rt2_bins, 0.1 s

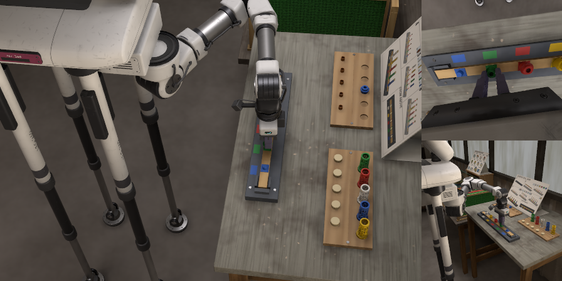R 550 -70 941, 0 0 -100, -13 99 0, 18. Base. Camera 683 -1177 2352, -16 60 -78, 98 17 -7

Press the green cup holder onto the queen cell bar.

0 128 128 131 128 128 128 235 128 128 128
